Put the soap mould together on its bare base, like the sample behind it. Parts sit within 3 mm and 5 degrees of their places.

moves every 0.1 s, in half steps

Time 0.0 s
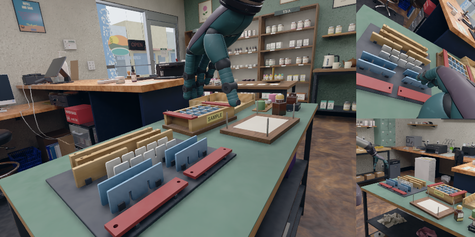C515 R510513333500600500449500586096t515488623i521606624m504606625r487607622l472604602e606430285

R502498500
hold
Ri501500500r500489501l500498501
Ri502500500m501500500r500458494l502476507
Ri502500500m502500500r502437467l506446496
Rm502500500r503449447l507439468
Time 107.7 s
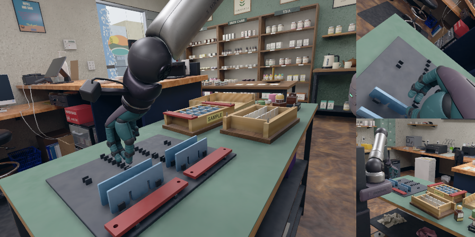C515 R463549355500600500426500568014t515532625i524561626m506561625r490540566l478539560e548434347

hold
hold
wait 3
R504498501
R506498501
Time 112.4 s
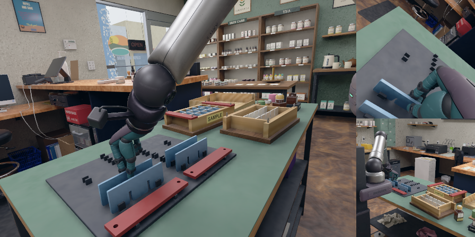C515 R464559355500600500426500567000t515538625i524553626m506554625r491541558l480539555e544440345

R502418500e529452515
R506390501e543436520
R514372509500504500500e554426525
R532370524500510500500e564422527
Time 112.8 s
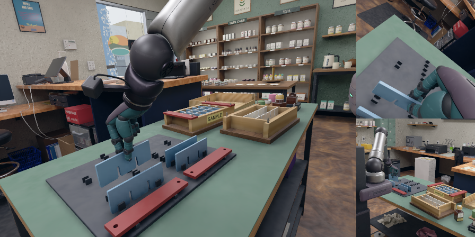C515 R464545355500600500426500568000t514538625i524553626m506554625r491541558l480539555e550431348

R561400549500522500500
R588436571500532500500
R609470589500540498500
R615488596500544498500e549456509
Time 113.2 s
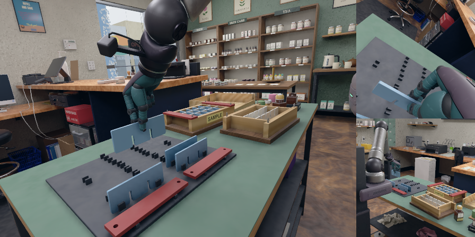C515 R475532365500600500437500578000t514538625i524553626m506554625r491541558l480539555e560420351

R619496597500544500500e546462506
R621498599500544500500e544466506
R621498599500544500500e540468511
R621498599500546498500e538472515
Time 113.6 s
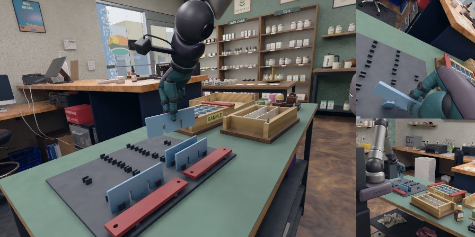C515 R494532380500600500458500591000t514538625i524553626m506554625r491541558l480539555e568414352

R621498599500546498500e535476516
R621498599500546498500e535478516
R621498599500544500500
R621498598500544500500
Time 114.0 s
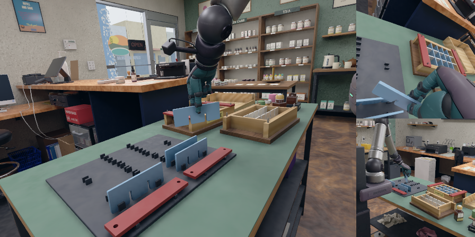C515 R512532396500600500481500598000t514538625i524553626m506554625r491541558l480539555e573410355

R621498599500544500500
R621498599500544500500
R619498599500544500500
R619498599500544500500e517494524
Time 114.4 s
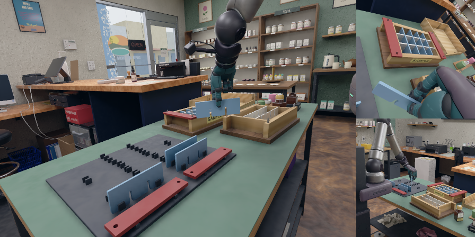C515 R531532411500600500505500600000t514538625i524553626m506554625r491541558l480539555e578408359

R619500597500546498500
R621500598500546498500
R621500598500546498500
R623498600502544500500
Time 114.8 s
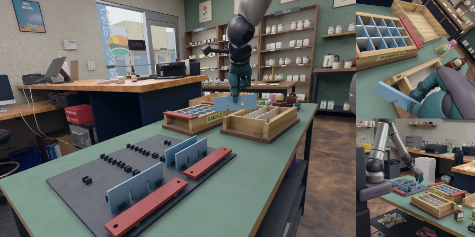C515 R550532427500600500530500595000t514538625i524553626m506554625r491541558l480539555e580407364

R621498599502544500500
R621498599500544500500e504508546
R619498599500544500500
R619500597500544500500
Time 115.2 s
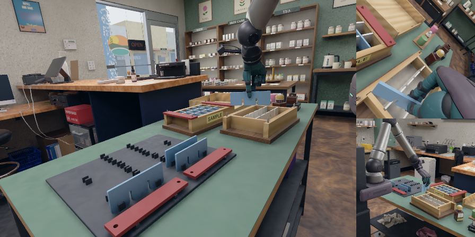C515 R569532443500600500552500585000t514538625i524553626m506554625r491541558l480539555e582409372

R618506595500544500500
R611518589500542500500
R586538571502532500500
R559554546502520498500e466544558
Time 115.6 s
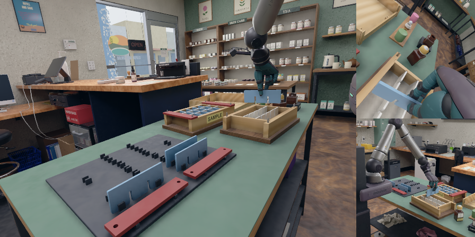C515 R586534457500600499570501571000t514538625i524553626m506554625r491541558l480539555e582412383

R532546524e467536538
R514528509e477522519
R506510501500502500500e490510506
hold
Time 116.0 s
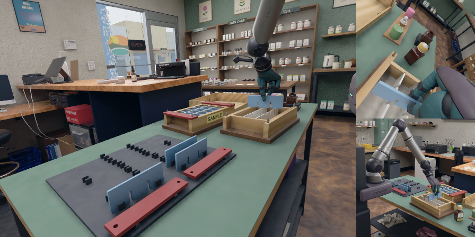C515 R590540460500600500573500568000t514538625i524553626m506554625r491541558l480539555e578417388

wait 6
R500500498
hold
hold
R500500498502508502500
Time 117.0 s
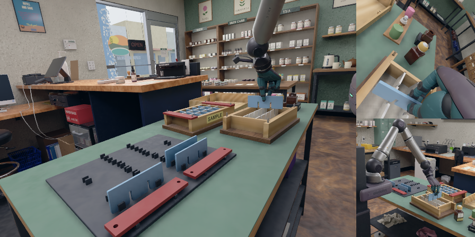C515 R590540460500600500573500568000t514538625i524553627m506554625r491541558l480539555e578417388

R502504498503512503500
R502518498503512503500
R502532498
R500540498
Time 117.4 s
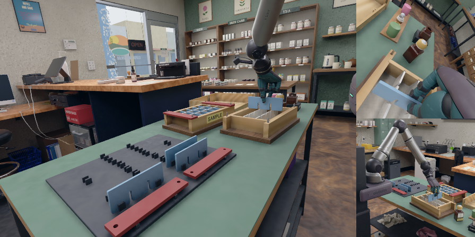C515 R590543460499600501577500564000t514538625i524553627m506554625r491541558l480539555e576419389

R500540498
R500534498
R502530498
R502526500
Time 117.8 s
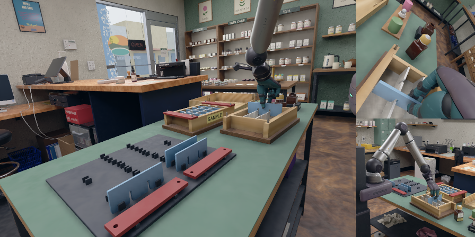C515 R589549460499600502577500564000t514538625i524553627m506554625r491541558l480539555e572423391

R502524498
R502516498
R502510498
hold
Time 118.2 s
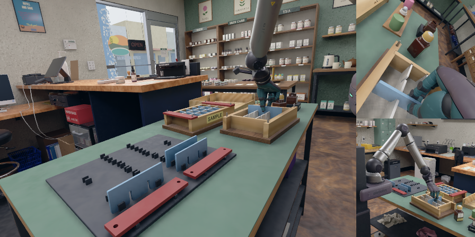C515 R590552460499600502577500564000t514538625i524553627m506554625r491541558l480539555e570425393

hold
hold
R502510500
R502520500
